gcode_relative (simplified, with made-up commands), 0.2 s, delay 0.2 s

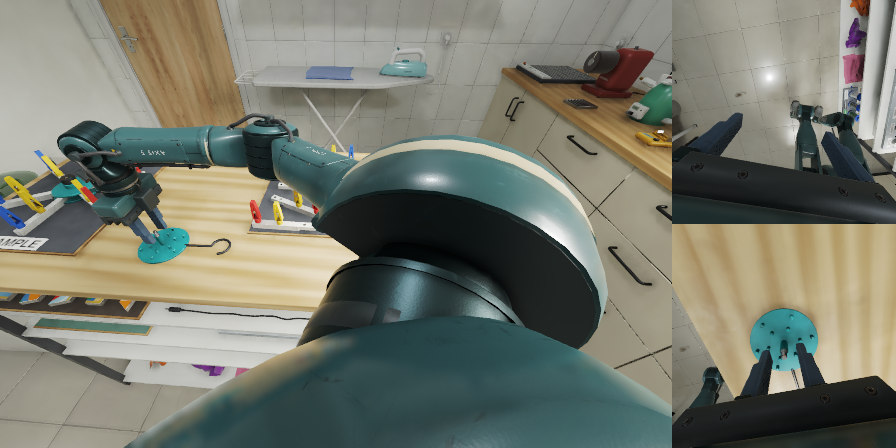R 598 -251 48, 1 0 -100, 34 -94 0, 34. L 292 319 165, 0 0 -100, 0 -100 0, 110. Base. Head -65 45. Camera 64 -74 458, 30 -64 -70, -90 -43 0

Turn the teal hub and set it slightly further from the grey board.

T1 G91 G1 X0.1 Y-0.2 Z-1.6
